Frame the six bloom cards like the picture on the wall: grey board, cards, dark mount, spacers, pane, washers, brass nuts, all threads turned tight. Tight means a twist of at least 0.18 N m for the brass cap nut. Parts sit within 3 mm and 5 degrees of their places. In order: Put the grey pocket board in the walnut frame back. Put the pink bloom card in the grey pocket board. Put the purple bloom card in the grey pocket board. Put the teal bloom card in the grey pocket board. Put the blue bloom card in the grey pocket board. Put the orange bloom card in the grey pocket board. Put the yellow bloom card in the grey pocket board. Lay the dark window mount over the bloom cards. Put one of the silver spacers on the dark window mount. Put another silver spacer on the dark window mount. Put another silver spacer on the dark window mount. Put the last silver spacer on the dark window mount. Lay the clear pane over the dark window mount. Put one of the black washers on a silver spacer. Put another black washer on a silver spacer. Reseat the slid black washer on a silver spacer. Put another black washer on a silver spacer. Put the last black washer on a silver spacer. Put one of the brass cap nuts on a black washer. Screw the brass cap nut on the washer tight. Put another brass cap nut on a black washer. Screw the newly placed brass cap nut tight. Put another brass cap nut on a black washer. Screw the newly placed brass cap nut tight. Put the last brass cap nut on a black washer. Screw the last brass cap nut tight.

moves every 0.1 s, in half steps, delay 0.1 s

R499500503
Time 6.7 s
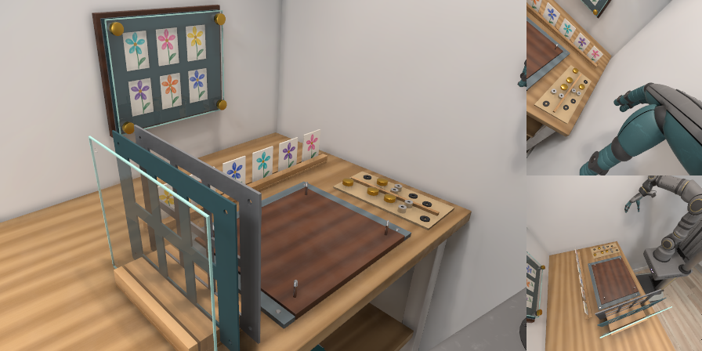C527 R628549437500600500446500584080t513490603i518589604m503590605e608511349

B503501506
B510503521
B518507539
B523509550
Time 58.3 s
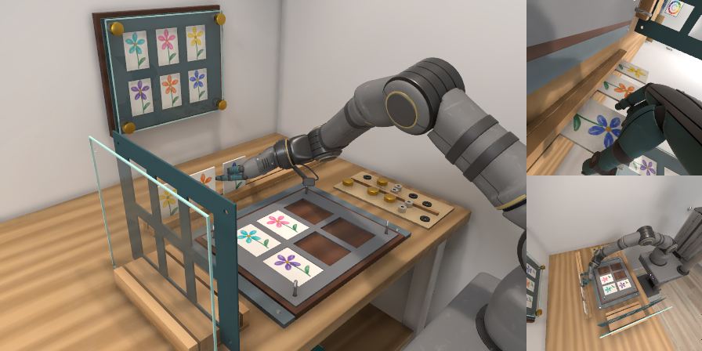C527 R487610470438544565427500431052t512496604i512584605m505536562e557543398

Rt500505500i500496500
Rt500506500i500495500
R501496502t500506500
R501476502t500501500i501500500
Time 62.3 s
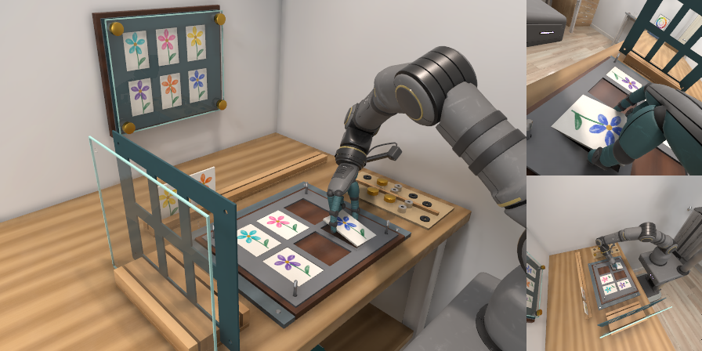C527 R544618433514595473428491431039t512505605i512577606m505538553e561539398

R500500500t500505500i501495500
Rt499500500i501500500
Rt500499500i500501500
Rt500498500i499501500
Rt500498500i499502500
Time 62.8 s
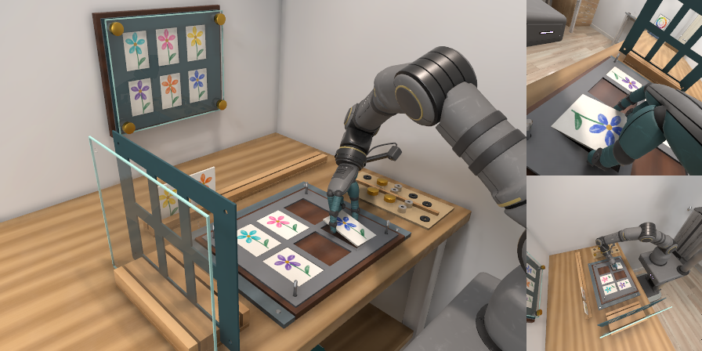C527 R544619433514595473428491431042t512504605i513579606m505538553e560539398

Rt501497500i500502500
Rt500496500i500502500m500500501
Rt500495500m500499504
Rt500496500m500499506
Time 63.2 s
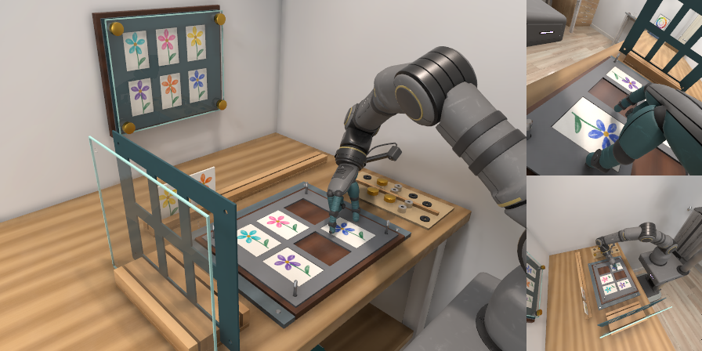C527 R544619433514595473428491431047t512500605i512581605m505538554e560539398

Ri501501500m500499506
R500484500501500502500t501497500i501503500m500500505
R496458500502500503500
R484448501509500511500m500500502
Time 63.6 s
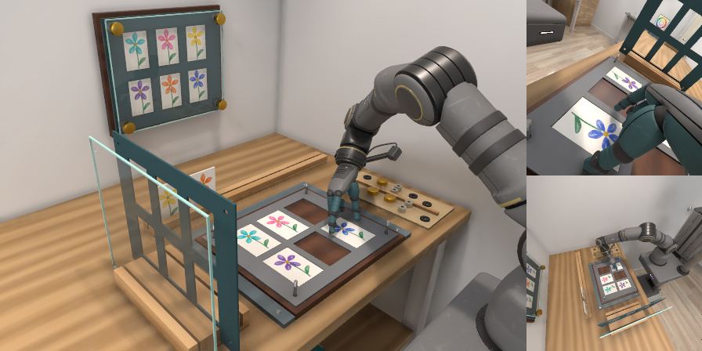C527 R544618433514595473428491431051t512496605i513583605m505536560e561539398

R467460499519502523500t500499500e507464470
R450482498529502536500m500500501
R436498499535504545500
R428504502538504547500
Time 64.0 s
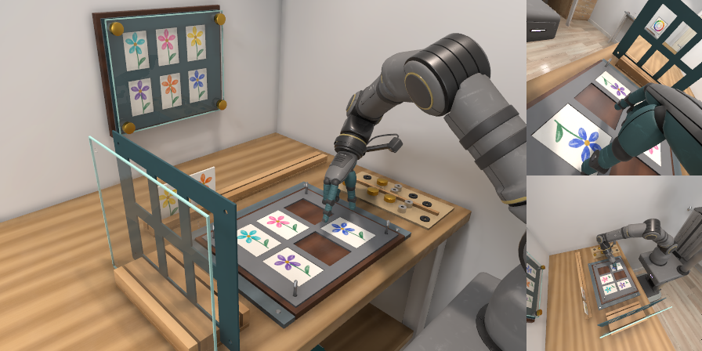C527 R538612433500599484429489431054t513494604i513584605m505536562e562532392

R425508504540506546500
R420508504542506545500
R417506507542506545500
R413502511543506544500
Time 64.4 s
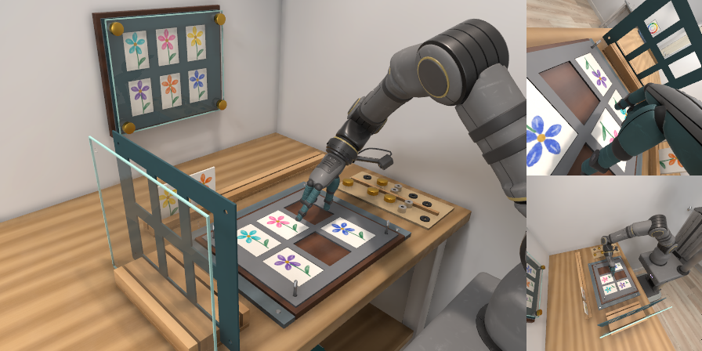C527 R524613435474596506430486430054t513494605i513584605m505536562e564528388

R408500515543506544500
R403498518545508543500
R399494520546508540500
R397488524548510536500
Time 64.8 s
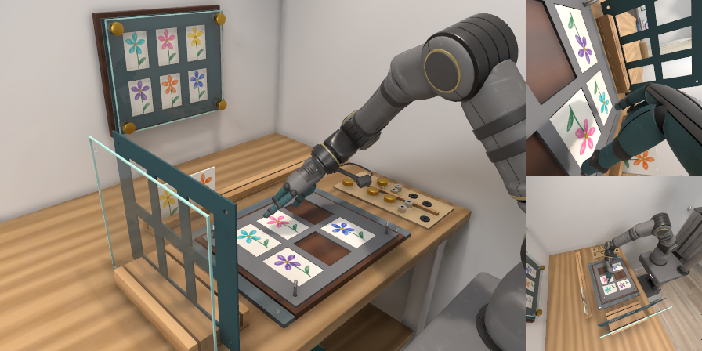C527 R510613437455585526431486429054t513494605i513584605m505536562e564527386

R396482526549510533500
R394476530549510531500
R392470534552510527500
R398474540547510523500
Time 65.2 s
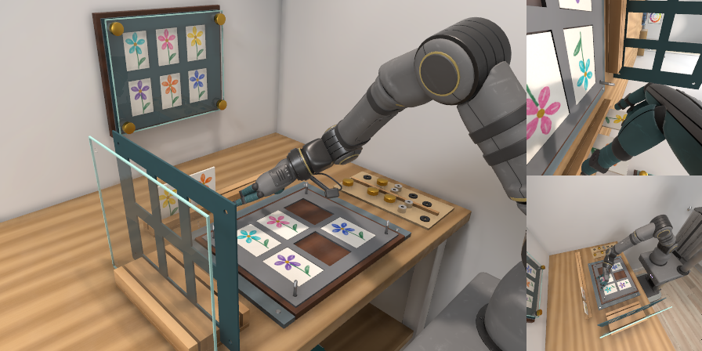C527 R493610442442565549430491429054t513494605i513584605m505536562e562528385

R410486544537508517500
R430500543523504511500
R451508535
R471510525
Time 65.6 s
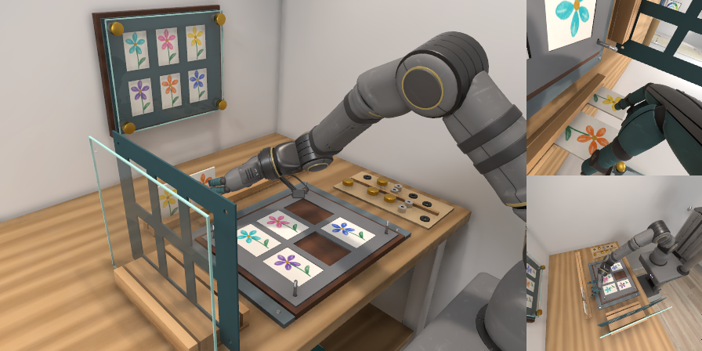C527 R477607449438545565427500431054t513494605i513584605m505536562e555535387

hold
hold
R499500503
hold
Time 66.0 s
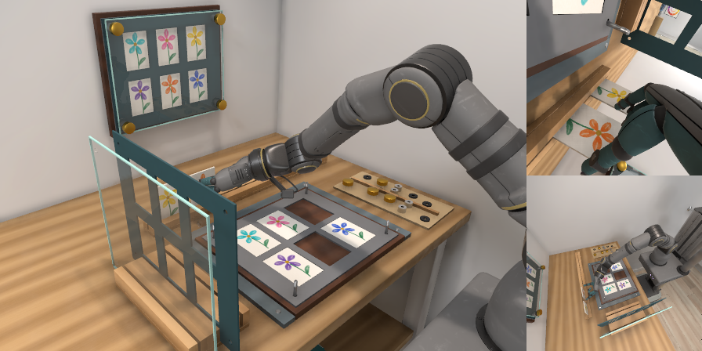C527 R474608452438544565427500431054t513494605i513584605m505536562e554537388

hold
R495504508
R490508514
R485512518
R483512518
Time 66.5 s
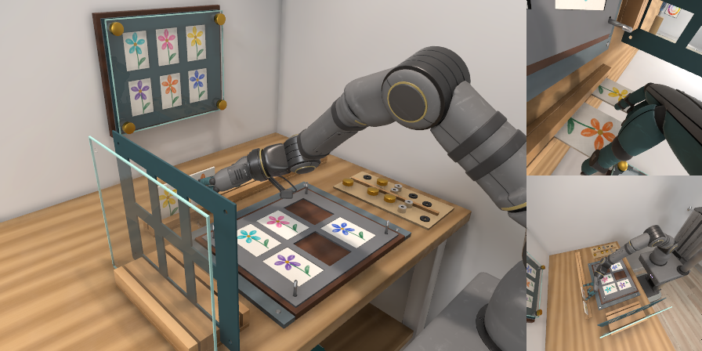C527 R473609453438544565427500431054t513494605i513584605m505536562e553539389

R487508513
hold
R499500503500502500500
hold
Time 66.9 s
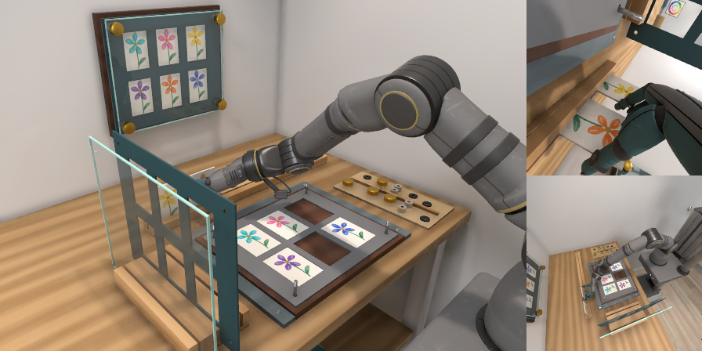C527 R471610455438544565427500431054t513494605i513584605m505536562e552541390

hold
hold
Rt500505500i500496500
hold
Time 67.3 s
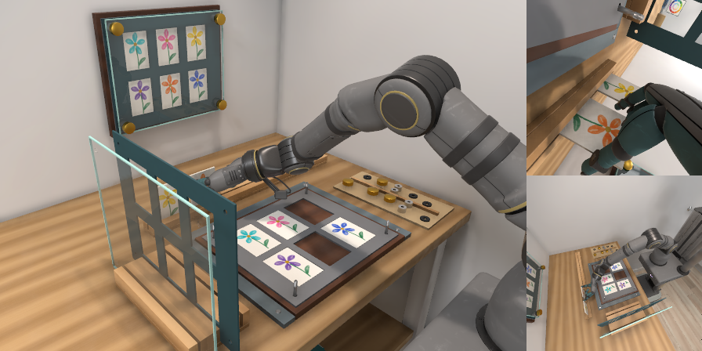C527 R471610455439544566427500432052t513495605i513583606m505536562e552540390

Rt500504500i500497500
Rt500504500i500497500
Rt500504500i500496500
R501496502t500504500
R501476502t500504500i500497500
R503456498498498501500t500499500i500501500
